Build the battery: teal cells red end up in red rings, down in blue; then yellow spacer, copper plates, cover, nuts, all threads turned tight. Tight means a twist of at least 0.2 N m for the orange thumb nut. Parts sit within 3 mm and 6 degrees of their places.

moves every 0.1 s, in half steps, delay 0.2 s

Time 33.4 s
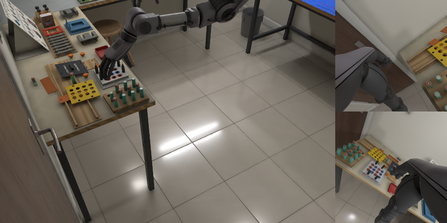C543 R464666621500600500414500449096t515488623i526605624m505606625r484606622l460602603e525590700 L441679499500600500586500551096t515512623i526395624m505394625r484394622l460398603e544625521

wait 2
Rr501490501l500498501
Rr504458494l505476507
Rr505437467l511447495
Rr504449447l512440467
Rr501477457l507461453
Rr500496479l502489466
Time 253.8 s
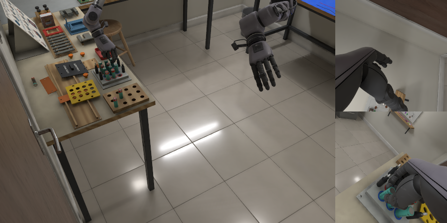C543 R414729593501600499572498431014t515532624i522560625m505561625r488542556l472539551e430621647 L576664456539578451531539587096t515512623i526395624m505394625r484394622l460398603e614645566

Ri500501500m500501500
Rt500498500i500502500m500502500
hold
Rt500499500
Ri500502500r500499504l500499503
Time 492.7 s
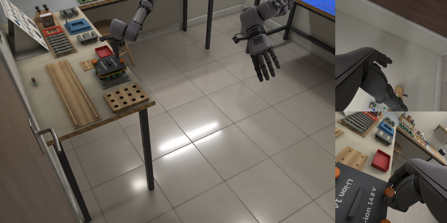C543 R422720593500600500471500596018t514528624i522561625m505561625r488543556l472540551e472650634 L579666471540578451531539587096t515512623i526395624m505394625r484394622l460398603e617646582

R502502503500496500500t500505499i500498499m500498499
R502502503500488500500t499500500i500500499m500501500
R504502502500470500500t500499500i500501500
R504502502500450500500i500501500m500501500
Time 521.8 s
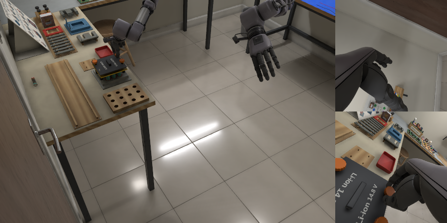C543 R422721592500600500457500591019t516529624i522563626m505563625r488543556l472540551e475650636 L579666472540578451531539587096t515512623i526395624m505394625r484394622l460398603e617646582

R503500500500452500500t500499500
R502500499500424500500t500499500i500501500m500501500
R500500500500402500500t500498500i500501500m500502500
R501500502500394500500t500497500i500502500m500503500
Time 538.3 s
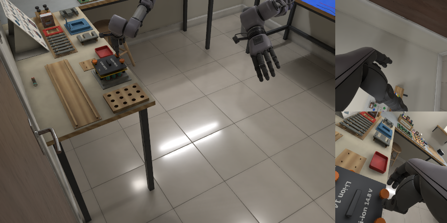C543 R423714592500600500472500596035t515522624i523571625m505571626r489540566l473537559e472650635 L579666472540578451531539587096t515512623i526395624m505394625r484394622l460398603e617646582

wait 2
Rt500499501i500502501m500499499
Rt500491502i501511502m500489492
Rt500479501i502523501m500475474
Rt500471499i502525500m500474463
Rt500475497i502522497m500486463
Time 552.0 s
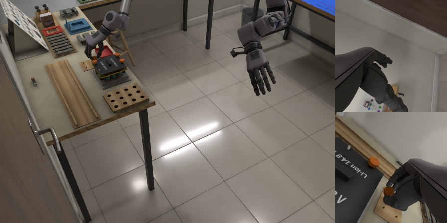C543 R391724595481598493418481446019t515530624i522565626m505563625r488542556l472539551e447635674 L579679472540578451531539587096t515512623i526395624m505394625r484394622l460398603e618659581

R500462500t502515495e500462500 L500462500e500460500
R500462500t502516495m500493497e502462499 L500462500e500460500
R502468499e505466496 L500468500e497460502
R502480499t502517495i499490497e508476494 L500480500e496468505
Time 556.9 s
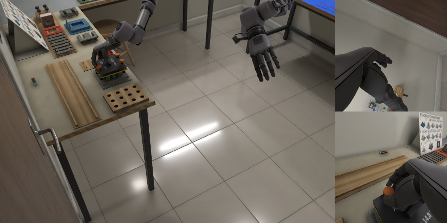C543 R404720564484590460405497532020t516530624i522566625m505564624r488543555l472540551e473648641 L579666471540578451531539587096t515512623i526395624m505394625r484394622l460398603e617646582

R495498496520406497500t500499500m500501500
R495496494521404502500t500498500i500501500m500503500
R498496494519412506500i500501500
R499498496516414508500m500502500
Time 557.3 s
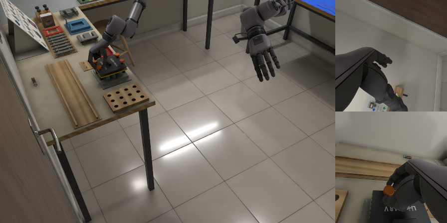C543 R404720564505595469402498478023t516529624i522568626m505565625r488543555l472540551e465645649 L579666472540578451531539587096t515512623i526395624m505394625r484394622l460398603e617646582

R498498497516416511500
R499500498515418514500
R502500496512414516500t500499500r500498505l500498504
R500500497509414516500t499499500r500499505l501498505
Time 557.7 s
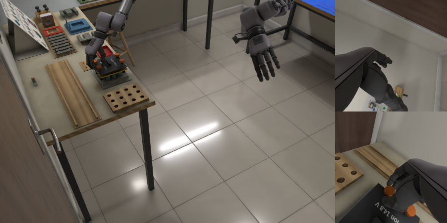C543 R404720564512598488435498424026t516527624i522569626m505567625r488543555l472540551e454640652 L579666472540578451531539587096t515512623i526395624m505394625r484394622l460398603e617646582

R502500499508410517500r500499505l501498506
R502500499505408514500r500499506l500499504
R501500502502408509500t500499500l500500503
R498500501501402504500r500499504
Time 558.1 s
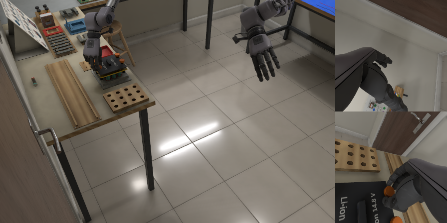C543 R404720563502600500504500400027t515526624i522569626m505567625r489541562l473538558e439635648 L579666472540578451531539587096t515512623i526395624m505394625r484394622l460398603e617646582

R498500501500394500500l500500501
R500498500500394497500
R500500500502392499500
R502502499502390499500
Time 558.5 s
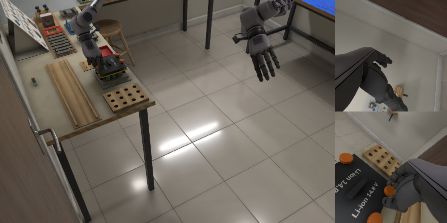C543 R403720563499600499572500431028t515526624i522569626m505567625r489540566l473538559e431634632 L579666472540578451531539587096t515512623i526395624m505394625r484394622l460398603e617646582

R502500499504392499500
R503498500504392499500
R503500500504394499500
R503500500506410501500
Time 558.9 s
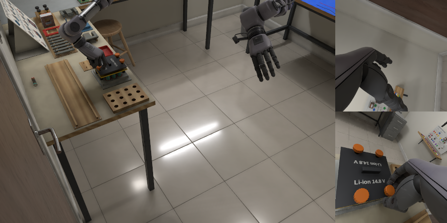C543 R403720563500600498600500505028t515525624i522569626m505568625r489540566l473538559e433635605 L579666472540578451531539587096t515512623i526395624m505394625r484394622l460398603e617646582

R503498500506432501500
R502498503504464502500
hold
R501500502503498500500
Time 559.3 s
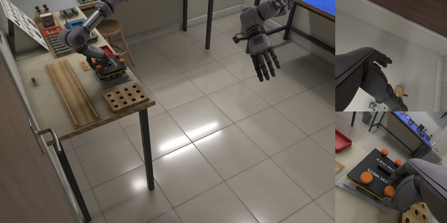C543 R403720563500600499585500552028t515525624i522569626m505568625r489540566l473538559e437635592 L579666471540578451531539587096t515512623i526395624m505394625r484394622l460398603e617646582

hold
hold
R501502502500502500500t500501500i500497499
R501502502500504500500t500504500i499494499m500496500
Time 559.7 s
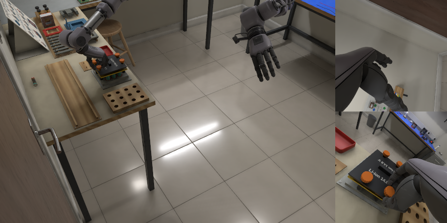C543 R403720563500600500585500553028t515525624i522569626m505568625r489540566l473538559e438634592 L579666471540578451531539587096t515512623i526395624m505394625r484394622l460398603e617646582

R500502500500508500500m500496501
R500500500500514500500t500504500i500496500
R500500500500532500500t500499500i500502500m500496500
R501500502500554500500t500503499i500499500m500498499
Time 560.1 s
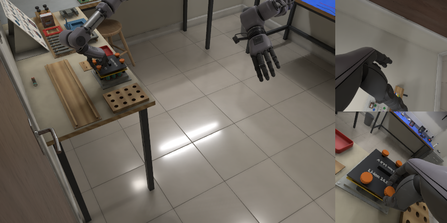C543 R403720563500600500588500548022t515528624i522565625m505565626r489540566l473538559e437634593 L579666472540578451531539587096t515512623i526395624m505394625r484394622l460398603e617646582

R500500503500582500500t501507498i500497499m500497498r500500498l500500498
R500502503500602500500t501509498i500496499m500497498r500500497
R500500503500614500500i500496499m500497499l500500497
R500500503499614498500m500496499r500500497
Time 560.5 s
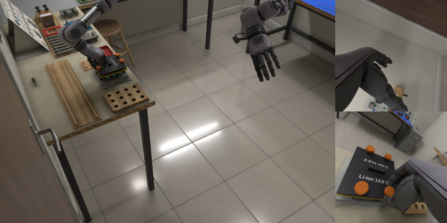C543 R404720563499600500600501503020t515529624i522565625m505564625r489540565l473538558e434635602 L579666471540578451531539587096t515512623i526395624m505394625r484394622l460398603e617646582

R502500503497616500500r500500497l500500498
R501500502497614500500l500500498
R502500503497610500500r500500497l500500498
R501500502498598501500
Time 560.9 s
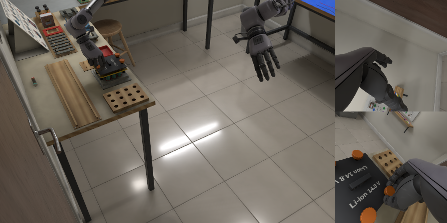C543 R404720563500600501559501419020t514530624i522565625m505564625r489540560l473538555e432634636 L579666472539578451531539587096t515512623i526395624m505394625r484394622l460398603e617646582

R503502500498594501500t502506499r500501497l500501498
R503500500498588501500
R503500500498586501500
R503500500498586501500r500501499l500501498
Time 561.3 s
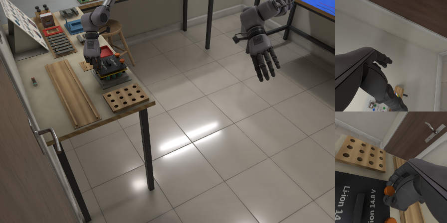C543 R404720563501600501493501400020t515530624i522565625m505564625r488541557l473538553e442636649 L579666471540578451531539587096t515512623i526395624m505394625r484394622l460398603e617646582

R503500500500586503500
R502502499500590503500
R502502499500596503500i500495499m500495498r500501499l500501499
R502500499501606502500
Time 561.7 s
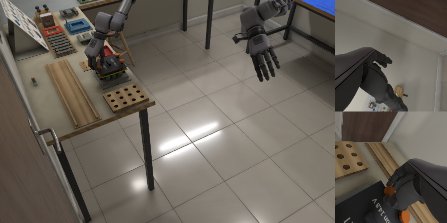C543 R404720563501600500440501420020t515530624i522565625m505564625r488542556l472539551e454641649 L579666471540578451531539587096t515512623i526395624m505394625r484394622l460398603e617646582

R500500497501612502500
R500502497502616503500
R500500497504614502500
R499500498503614500500
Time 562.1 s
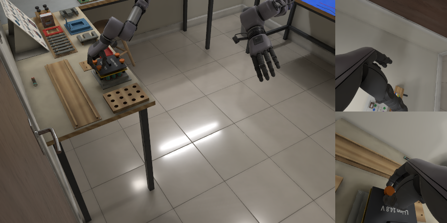C543 R404720563501600499401501488019t515530624i522565625m505564625r488543555l472540550e466648638 L579666472540578451531539587096t515512623i526395624m505394625r484394622l460398603e617646582

R499500498503616500500
R500500500503610500500
R500500500503590500500
R500500500503566500500
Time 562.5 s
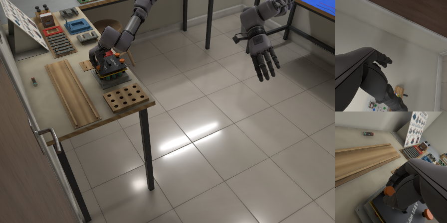C543 R404720563500600499426501567019t515530624i522564625m505563625r488543555l472540550e466650615 L579666472540578451531539587096t515512623i526395624m505394625r484394622l460398603e617646582

R500500500502536499500
hold
Rt501506498i500497499m500498499l500500501
Rt501505498i500498499r500500501
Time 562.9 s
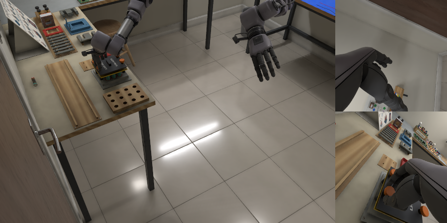C543 R404720563500600499458501591019t515529624i522564625m505563625r488543555l472540550e461648603 L579666472540578451531539587096t515512623i526395624m505394625r484394622l460398603e617646582

Rt501503499m500499499
R500500500500496500500t500501500i500499500m500499500
R500498500500490500500t500500501i500500501m500500501r500500499l500500499
R502500499500472500500i500501500m500501500r500500499
R502500499500448500500t500499500
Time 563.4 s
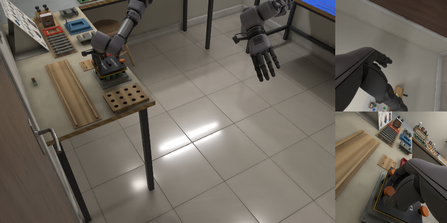C543 R404720563500600499457501590021t515529624i522564625m505564625r488543556l472540551e461648603 L579666472540578451531539587096t515512623i526395624m505394625r484394622l460398603e617646582

R503500500500422500500i500501499m500501499
R500502500500404500500t500497500i500502500m500502500
R501502502498394501500t500498500i500502500m500502500
R501500502498392501500r500500501
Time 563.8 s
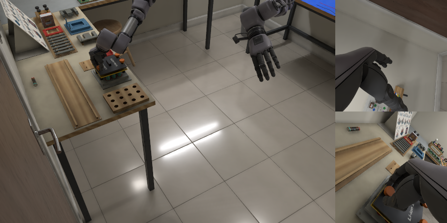C543 R404720563501600500427501569023t515528625i522566625m505565625r488543555l472540550e465650612 L579666472540578451531539587096t515512623i526395624m505394625r484394622l460398603e617646582

R501498502498392501500m500501500r500498504l500499504
R501498502498392501500r500497506l501497505
R501500502497392500500r500498507l501498506
R500500503497394500500r500499506l500499505
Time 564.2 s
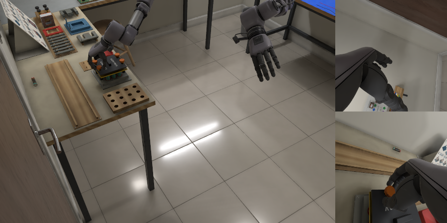C543 R404720563500600501400500495027t515526625i522568625m505567625r488542557l472540551e468650632 L579666472540578451531539587096t515512623i526395624m505394625r484394622l460398603e617646582

R498498501497402500500r500500504l500500504
R498500501499408498500
R498500501499414498500
R497500502499414498500r500500501
